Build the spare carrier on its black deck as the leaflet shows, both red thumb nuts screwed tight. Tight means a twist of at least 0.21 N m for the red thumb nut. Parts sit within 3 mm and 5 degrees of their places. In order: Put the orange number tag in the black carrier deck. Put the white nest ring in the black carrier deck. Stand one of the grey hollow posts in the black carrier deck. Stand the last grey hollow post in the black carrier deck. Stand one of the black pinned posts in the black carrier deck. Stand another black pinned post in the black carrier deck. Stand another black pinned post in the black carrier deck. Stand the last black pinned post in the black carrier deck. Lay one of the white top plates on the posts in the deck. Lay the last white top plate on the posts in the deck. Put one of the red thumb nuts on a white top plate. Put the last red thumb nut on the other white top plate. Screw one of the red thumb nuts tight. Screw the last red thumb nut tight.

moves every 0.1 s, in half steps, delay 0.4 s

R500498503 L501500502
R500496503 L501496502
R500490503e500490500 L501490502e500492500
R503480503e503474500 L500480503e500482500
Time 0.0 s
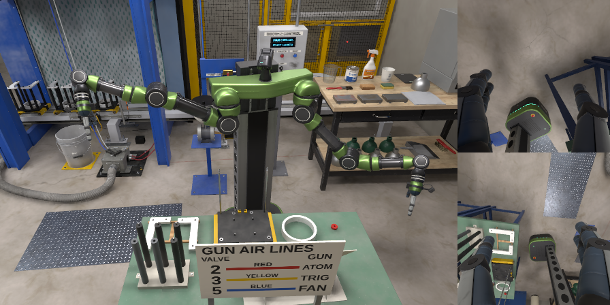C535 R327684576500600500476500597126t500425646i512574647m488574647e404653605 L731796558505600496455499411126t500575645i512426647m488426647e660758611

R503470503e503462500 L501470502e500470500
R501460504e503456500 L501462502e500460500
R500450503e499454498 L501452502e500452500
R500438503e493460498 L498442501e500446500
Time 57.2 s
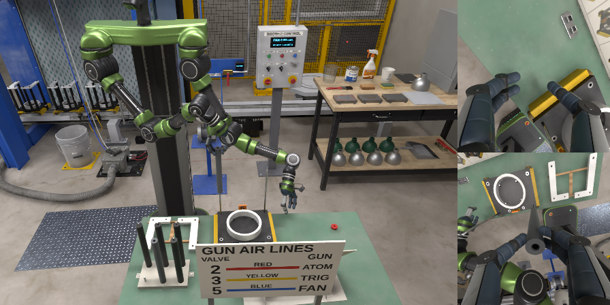C535 R478700542500600502400500509017t500483645i512516646m488517646e394690584 L564779537509594469441480422043t500531645i512471646m488470646e490706603

R496578501
R496554501
R494540502
hold
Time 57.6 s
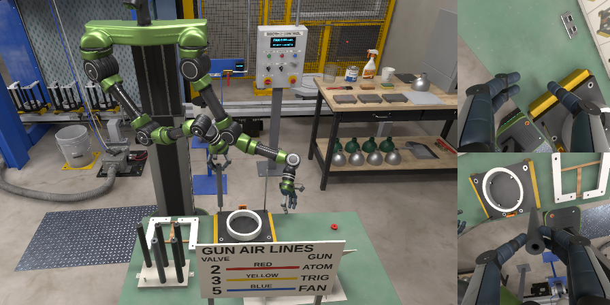C535 R478723542500600502400499509017t500482645i512516646m488517646e389696587 L564779536509594469441480422043t500531645i512470646m488470646e490706603

R497510503
hold
hold
hold
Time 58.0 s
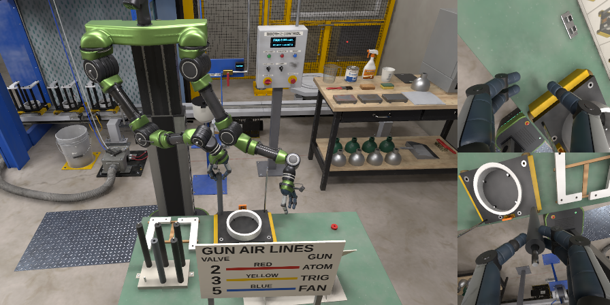C535 R478732542500600502400500509017t500482645i512516646m488517646e387698588 L564779537509594469441480422043t500531645i512470646m488470646e490706603

Rt500505498i500496498m500495498
Rt500499500i500499500m500499500
Rt500498500i500501500m500501500
Rt500497500i500503500m500503500
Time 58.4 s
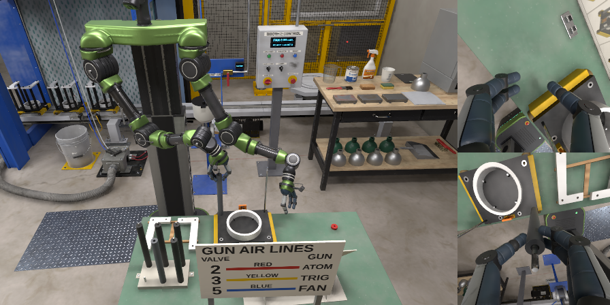C535 R478732542500600501400500509017t500482645i512516645m488517646e387698588 L564779537509594469441480422043t500531645i512470646m488470646e490705603

Rt500497500i500504500m500504500
Rt500493500i500509500m500508500
Ri500508501m500507500
Rt500495500i500506501
hold
R497494503i500502500
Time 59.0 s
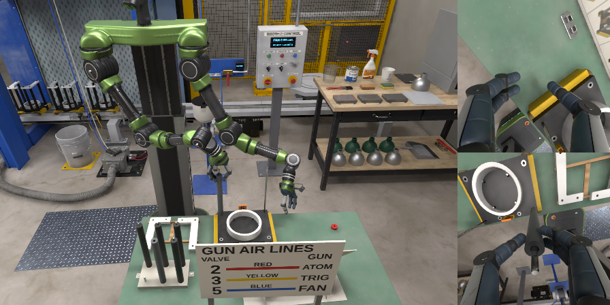C535 R478733542500600502400500509024t500478645i512519646m488521646e387698588 L564779536509594469441480422043t500531645i512470646m488470646e490706603

R497474503
R497446503i500501500
R497418503
R492402499499502498500
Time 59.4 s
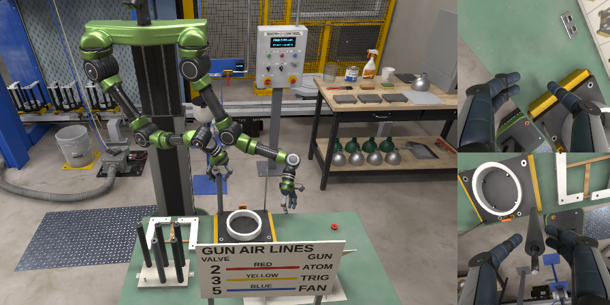C535 R478733542500600502400500509037t500472645i512526646m488527646e387698588 L564779536509594469441480422043t500531645i512471646m488470646e490706603

R461408488491504489500
R427424473485508479500
R394440462479510473500
R377450458478512471500
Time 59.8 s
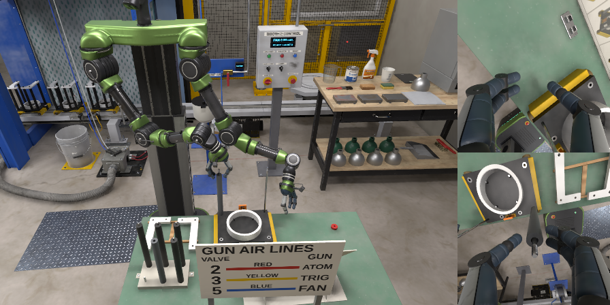C535 R478724542500600501400500509037t500472645i512527646m488527646e389696587 L564779536509594469441480422043t500531645i512470646m488470646e490705603

R367460459478514474500
R364470461480514477500
R367478464484514485500
R375480468488512489500
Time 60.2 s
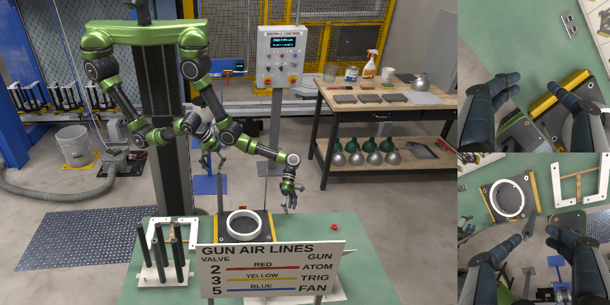C535 R467711537512599493402512513037t500472645i512527646m488527646e378703589 L564779536509594469441480422043t500531645i512470646m488470646e490706603

R396484474490510495500
R421488481493508495500
R451492489
hold
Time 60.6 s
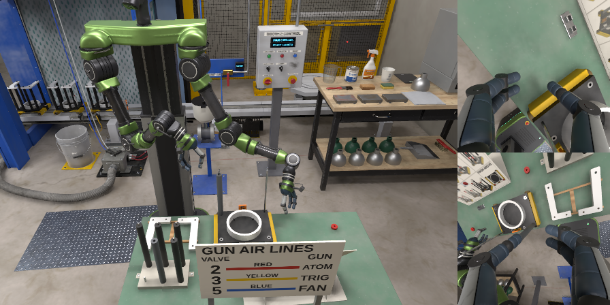C535 R446706530523595481405526518037t500472645i512527646m488527646e363710593 L564779536509594469441480422043t500531645i512470646m488470646e490705603

hold
hold
hold
hold
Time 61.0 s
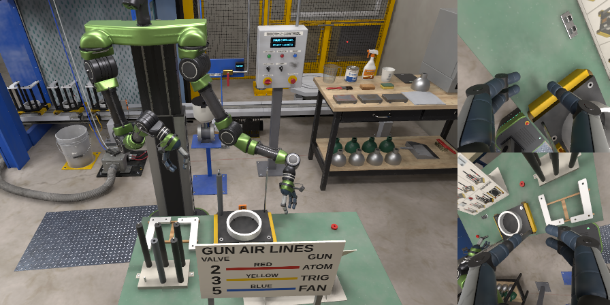C535 R434703526525594477407530521037t500472645i512527646m488527646e358712595 L564779536509594469441480422043t500531645i512470646m488470646e490705603

hold
B499506503
B498516509
B497527515
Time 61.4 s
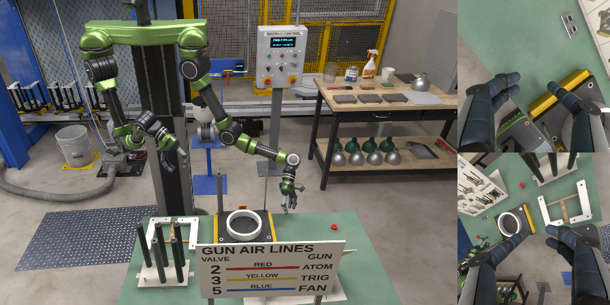C535 R434703526525594477407530521037t500472645i512527646m488527646e358712595 L564779536509594469441480422043t500531645i512470646m488470646e490705603

R510502505498500501500 B495536520
B493544525
B492549528
B492552529
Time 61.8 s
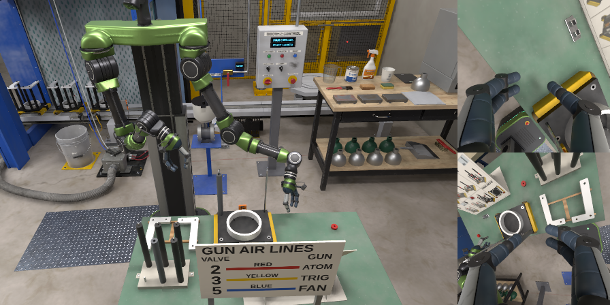C535 R441703528526594477407530519037t500472645i512527646m488527646e366712595 L571778541511594469442480421043t500531645i512471646m488470646e498705606

B493552529
B493549528
B493543525
B494536521
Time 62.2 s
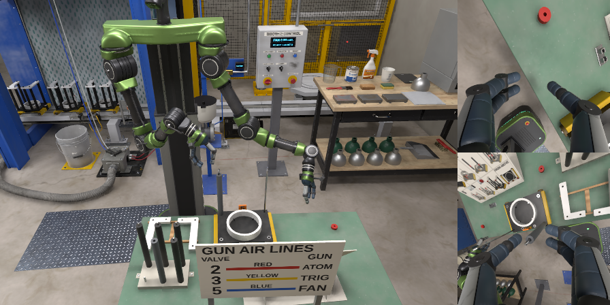C535 R472703536527594479405529511037t500472645i512527646m488527646e389712597 L601779560512595470449480416043t500531645i512470646m488470646e520705618

B496528516
B498517511
hold
R504504489
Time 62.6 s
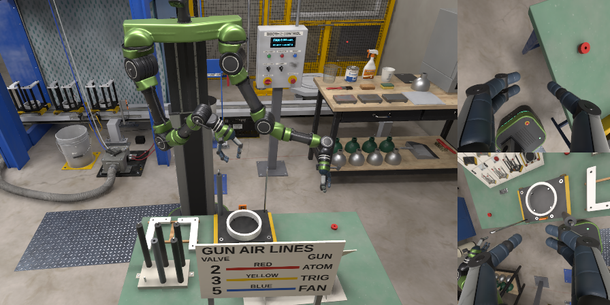C535 R499704546528594481405529504037t500472645i512527646m488527646e411712600 L625779580515594471456480413043t500531645i512470646m488470646e540706631

hold
hold
hold
hold
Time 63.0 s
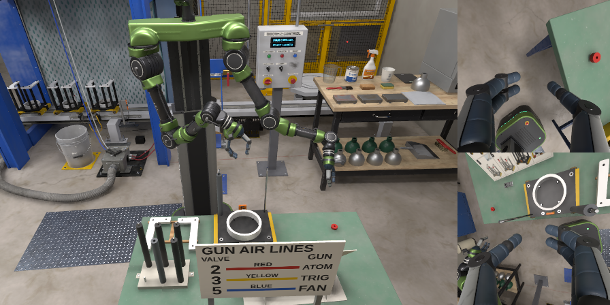C535 R504703549529594481405530502037t500472645i512527646m488527646e418711600 L629779585515594471457480412043t500531645i512470646m488470646e547704634

hold
hold
L496498498
hold
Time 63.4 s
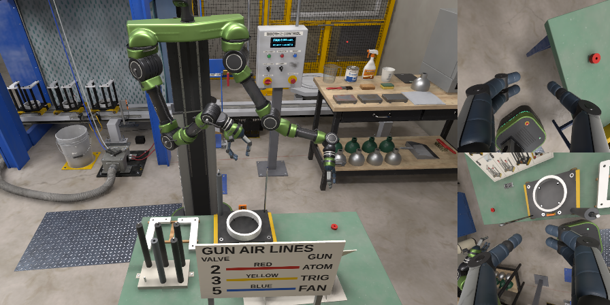C535 R504704548529594481405530502037t500472645i512527646m488527646e418711600 L630779584515594471457480412043t500531645i512470646m488470646e548704634

hold
hold
R494498500
R480504483501504502500
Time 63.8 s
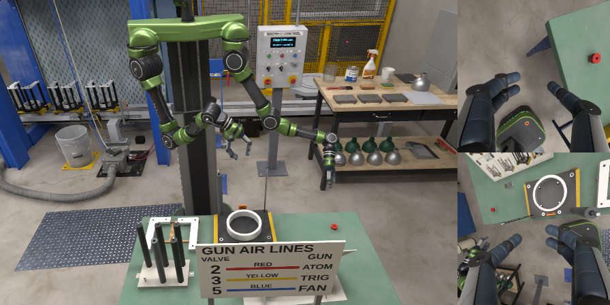C535 R504704548529594482405530502037t500472645i512527646m488527646e418711600 L630779584515594471457480412043t500531645i512470646m488470646e548704634

R462510462500508503500
R437516436500512503500
R420522416496514501500
R408524405493516501500
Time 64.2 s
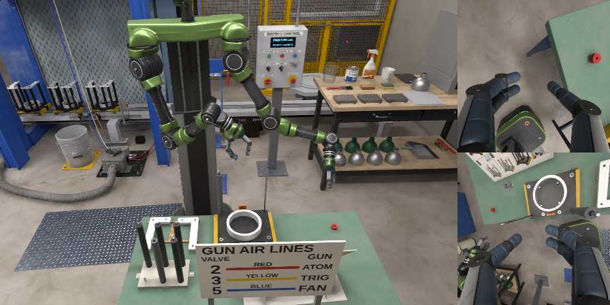C535 R504704548529594481404530503037t500472645i512527646m488527646e418711600 L630779584515594471457480412043t500531645i512470646m488470646e548704634

R404526400492518499500
R403526399493518498500
R403526396494520500500
R402526395498520501500
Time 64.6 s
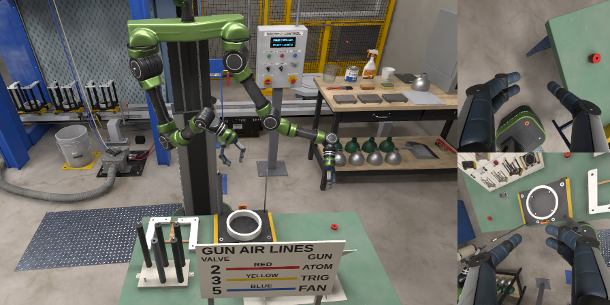C535 R492707535526594478405529509037t500472645i512527646m488527646e413712598 L630779584515594471457480412043t500531645i512470646m488470646e548704634

R402526395504520505500
R402526395508518506500
R403524396510518505500
R403526396511518507500
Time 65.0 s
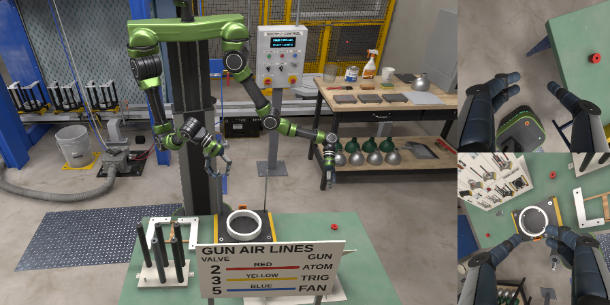C535 R477712518524593473406529518037t500472645i512527646m488527646e408713596 L630779584515594471457480412043t500531645i512470646m488470646e548704634

R403524396511518507500
R402526395512518508500
R402526395516518510500
R403526393520518512500
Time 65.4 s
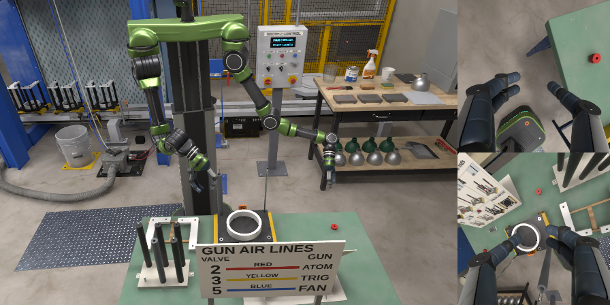C535 R461716500519595476408525530037t500472645i512527646m488527646e406710588 L630779584515594471457480412043t500531645i512470646m488470646e548704634

R403524393522518513500
R403524393523514515500
R405524395520510514500
R406524399519506513500
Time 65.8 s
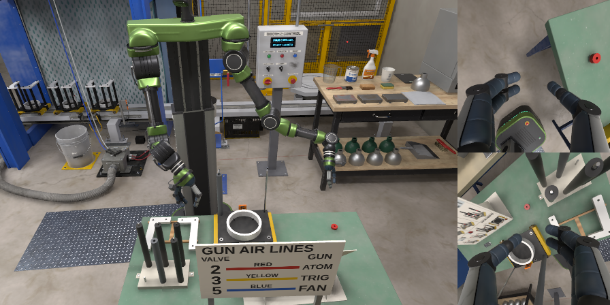C535 R446721482512598484410517541037t500472645i512527646m488527646e404705575 L630779584515594471457480412043t500531645i512470646m488470646e548704634

R411522405513504510500
R425518422508502506500
R442512442
R464506467
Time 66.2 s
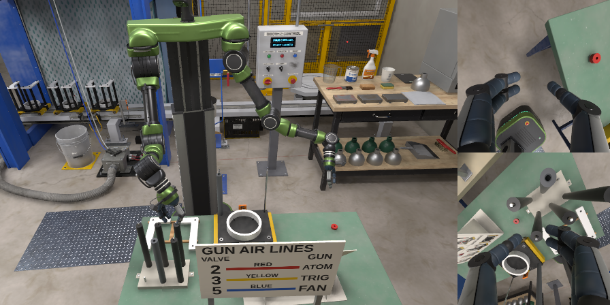C535 R430726465503600496412505548037t500472645i512527646m488527646e401694558 L630779584515594471457480412043t500531645i512470646m488470646e548704634

hold
hold
hold
hold
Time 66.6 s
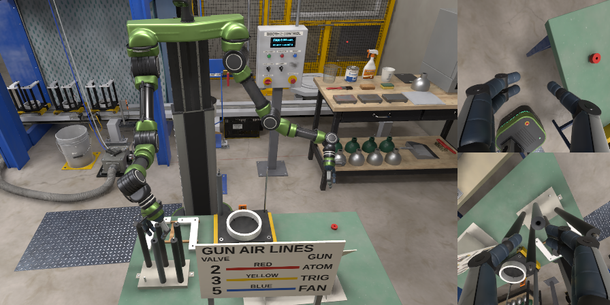C535 R420728453500600500413500549037t500472645i512527646m488527646e398684548 L630779584515594471457480412043t500531645i512470646m488470646e548704634

hold
hold
hold
hold
R498498501
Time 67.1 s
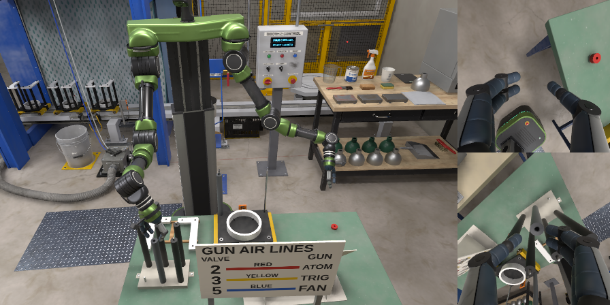C535 R419728453500600500413500549037t500472645i512527646m488527646e398683548 L630779584515594471457480412043t500531645i512470646m488470646e548704634

hold
hold
R498498501
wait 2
R494514502501500502500
R489530502
R489546502
R489552502
R494548502
R494540502
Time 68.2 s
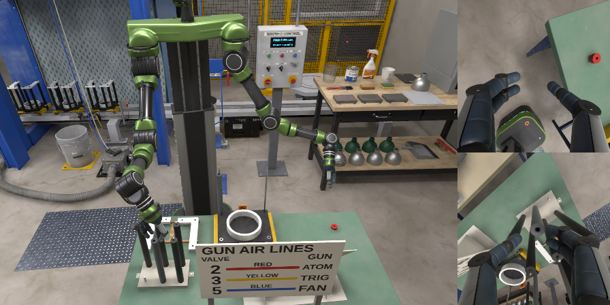C535 R419730453500600500413500549037t500472645i512527646m488527646e398683547 L630779584515594471457480412043t500531645i512470646m488470646e548704634

R497524503
hold
hold
hold
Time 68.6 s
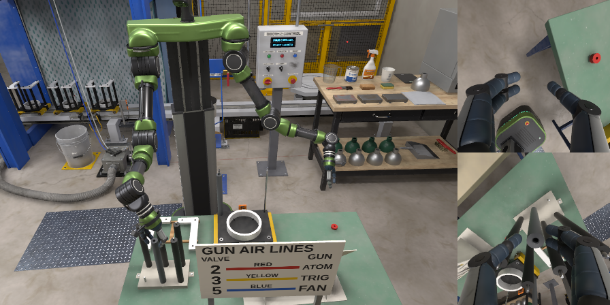C535 R418738452499600500413499549037t500472645i512527646m488527646e397683548 L630779584515594471457480412043t500531645i512470646m488470646e548704634

hold
Rt500507500i500492500m500492500
Rt500511500i500488500m500489500
Rt500511500i500488500m500489500
Rt500503499i500497499m500497499
Rt500512495i500491496m500491496
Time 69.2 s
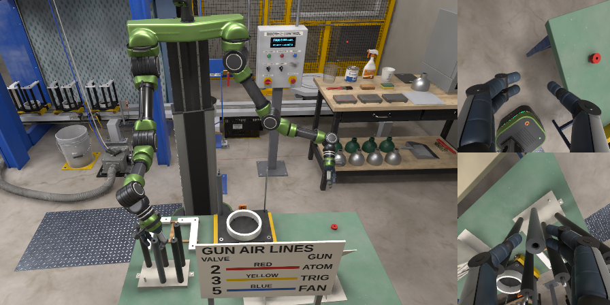C535 R418740453499600500413499549037t500472645i512527646m488527646e397683548 L630779584515594471457480412043t500531645i512470646m488470646e548704634

Rt500522489i500484493m500483493
Rt500526486i500480491m500479491
Rt500525487i500480491m500479491
Ri500479491m500478491
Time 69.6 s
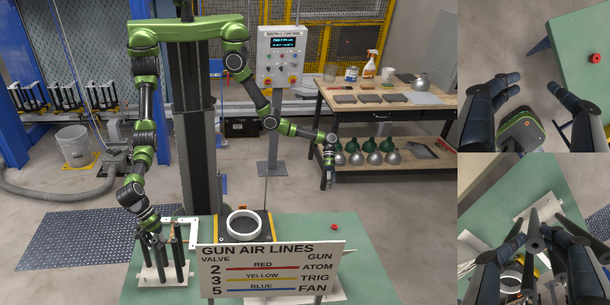C535 R418740453499600500413499549020t500481645i512518646m488518646e397684548 L630779584515594471457480412043t500531645i512470646m488470646e548704634

hold
hold
hold
hold
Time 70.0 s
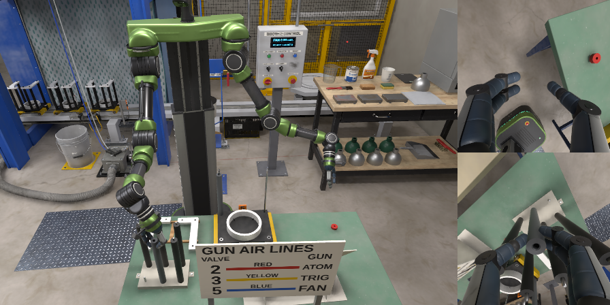C535 R418740452499600500413499549015t500484643i512516645m488517645e397684548 L630779584515594471457480412043t500531645i512470646m488470646e548704634

R498496501
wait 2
R498476501t500520491i500483493m500482493
R497456503t500517493i500485494m500484494
R498436501t500515494i500487495m500486495
R497424503500498500500t500514495i500488496m500487496
R500410503502496499500t500513495i500489496m500488496
R500398503502494499500t500512496i500490497m500489496
R501382504502492499500t500511496
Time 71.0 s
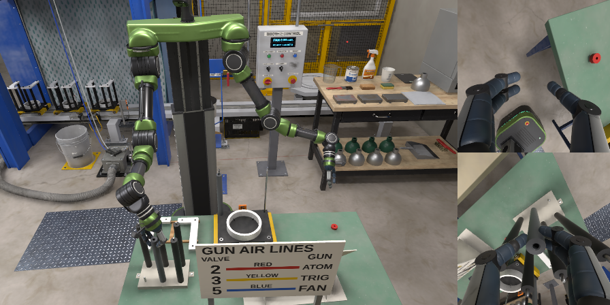C535 R418736452499600500413499549016t500483644i512516645m488517645e397683548 L630779584515594471457480412043t500531645i512470646m488470646e548704634

R503370503500492500500i500491497m500489496
R507360505500490500500t500511496
R511358507500490500500m500490497
R516358510500490500500
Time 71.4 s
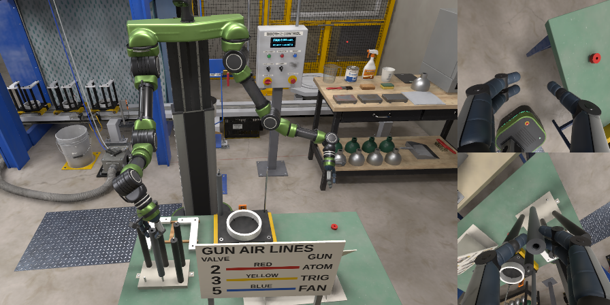C535 R418722452500600501412499547017t500483644i512516646m488517646e397681545 L630779584515594471457480412043t500531645i512470646m488470646e548704634

R525360513500490500500t500510497
R536364517500490500500
R548370522502490499500
R569386531502488499500
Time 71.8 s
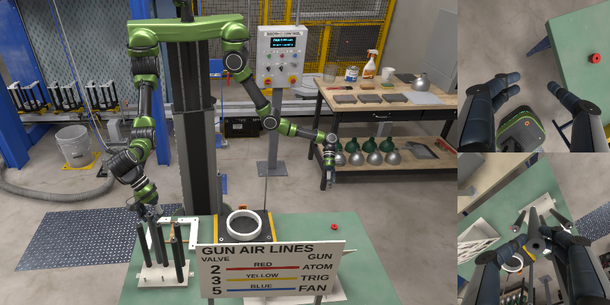C535 R420699453500600500409500542017t500483644i512516646m488517646e398673540 L630779584515594471457480412043t500531645i512470646m488470646e548704634

R589404540503488500500
R604422548501490502500
R612434554500490500500
R616448559500490500500
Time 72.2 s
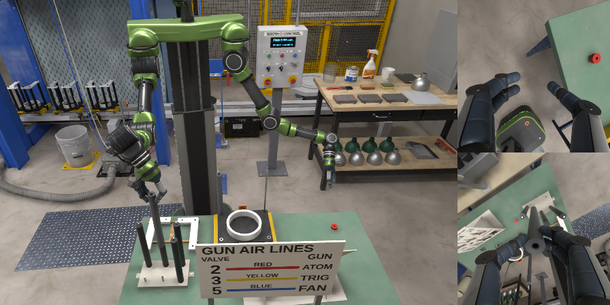C535 R426678455500600500407500537017t500482644i512516646m488517646e403665536 L630779584515594471457480412043t500531645i512470646m488470646e548704634

R617454563500490500500
R617462566500490500500
R617468569500490500500
R618476573502490499500
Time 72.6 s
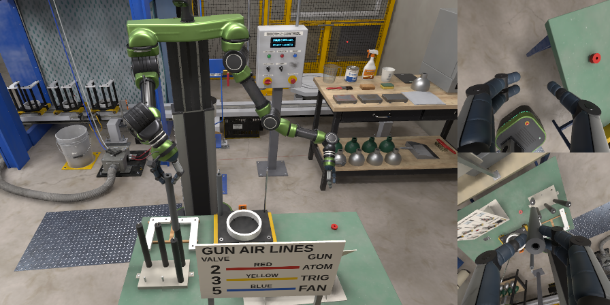C535 R444665463499600500405499531017t500482644i512516646m488517646e413661536 L630779584515594471457480412043t500531645i512470646m488470646e548704634

R618480576502490499500
R616484577502488499500
R614486581500488500500
R611488584500490500500
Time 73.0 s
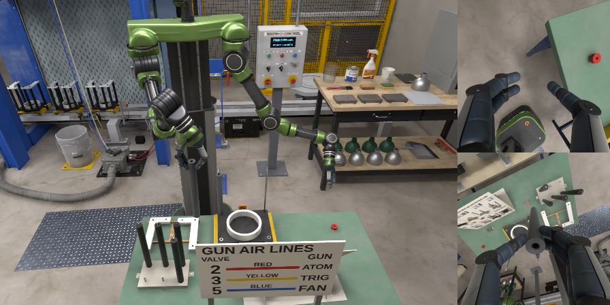C535 R464659473499600500403499525017t500482644i512516646m488517646e425660539 L630779584515594471457480412043t500531645i512470646m488470646e548704634

R608490589499490498500
R603490593500490497500
R600490599502490499500
R596492602500490500500
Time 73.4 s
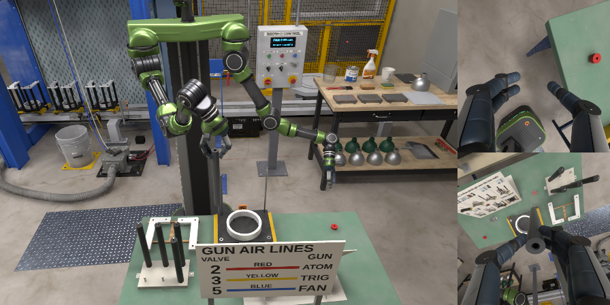C535 R483657486499600501402499519017t500482644i512516646m488517646e437660545 L630779584515594471457480412043t500531645i512470646m488470646e548704634

R594492607500490500500
R588492609500490500500
R585492614502490499500
R579494617500490500500
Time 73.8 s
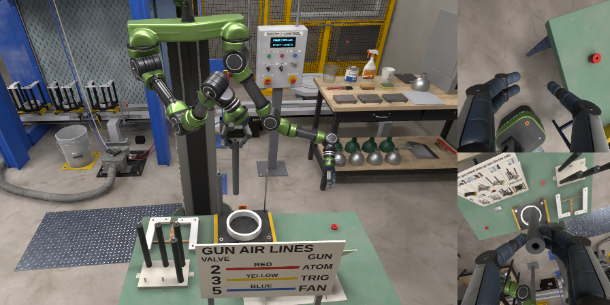C535 R501656501499600501401499514017t500482644i512516646m488517646e447661552 L630779584515594471457480412043t500531645i512470646m488470646e548704634

R576494619500490500500
R573494619500490500500
R569494617502490499500
R561494605502490499500
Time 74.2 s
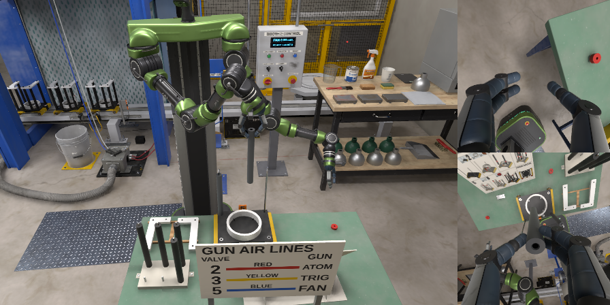C535 R516655518499600501400499508017t500482644i512516646m488517646e456662562 L630779584515594471457480412043t500531645i512470646m488470646e547704634

R551496590500492500500
R536502567499494498500
R522508544499496498500
hold
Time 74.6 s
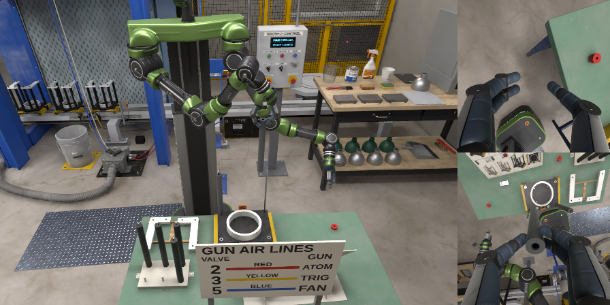C535 R529655537499600501400499502017t500482644i512516646m488517646e464662572 L630779584515594471457480412043t500531645i512470646m488470646e547704634

Ri500492497m500490496
hold
R497498503
hold
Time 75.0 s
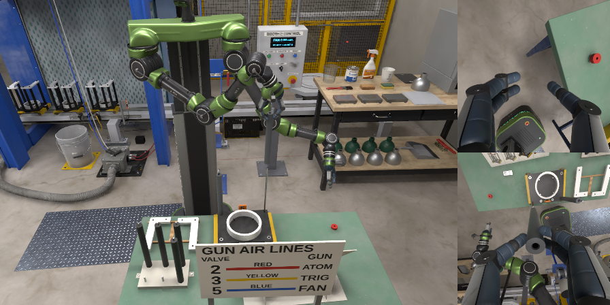C535 R535655548499600500400499499017t500482644i512516646m488517646e467663577 L630779584515594471457480412043t500531645i512470646m488470646e547704634

hold
hold
hold
hold
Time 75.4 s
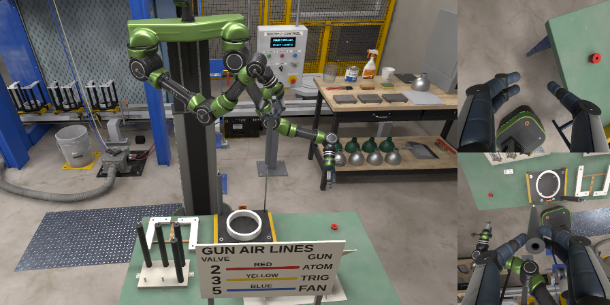C535 R535656548499600500400499499017t500482645i512516646m488517646e467663577 L630779584515594471457480412043t500531645i512470646m488470646e547704634

hold
hold
R495498504
hold
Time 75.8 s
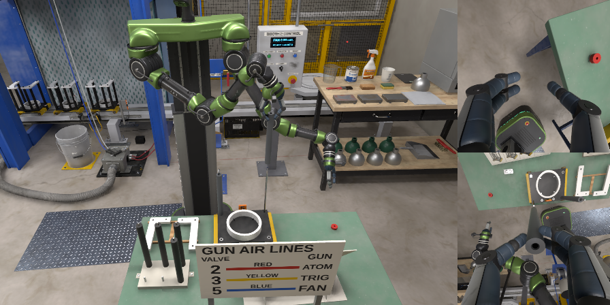C535 R536656548499600500400499499017t500482645i512516646m488517646e467663577 L630779584515594471457480412043t500531645i512470646m488470646e547704634

hold
hold
R496498498
R495502494
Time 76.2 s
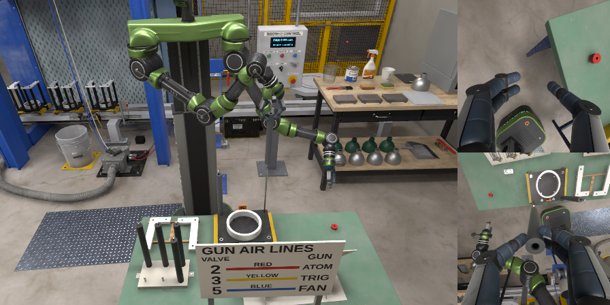C535 R535656548499600500400499499017t500482645i512516646m488517646e467663577 L630779584515594471457480412043t500531645i512470646m488470646e547704634

R494502490
R494504490
R495504488
R497504490
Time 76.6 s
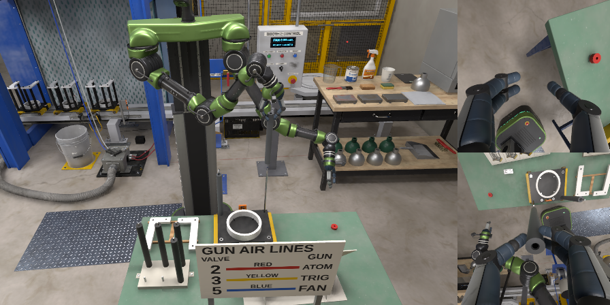C535 R535656548499600500400499499017t500482645i512516646m488517646e466663577 L630779584515594471457480412043t500531645i512470646m488470646e547704634

R497504490
R495504491
R495508494
R496514498
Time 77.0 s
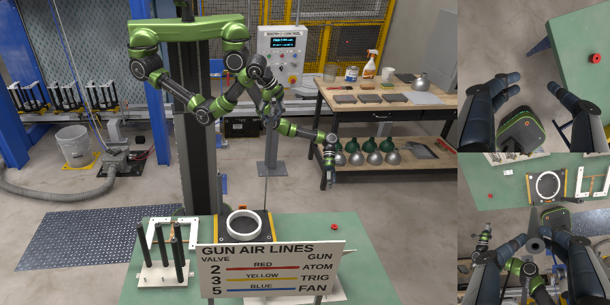C535 R535657546499600500400499499017t500482645i512516646m488517646e466664576 L630779584515594471457480412043t500531645i512470646m488470646e547704634

R496518501
R497520503
R497518503
R497516503
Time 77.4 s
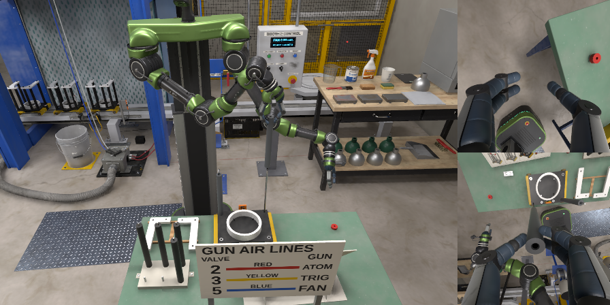C535 R535659544499600500400499499017t500482645i512516646m488517646e465664576 L630779584515594471457480412043t500531645i512470646m488470646e547704634

R497510503
hold
hold
hold
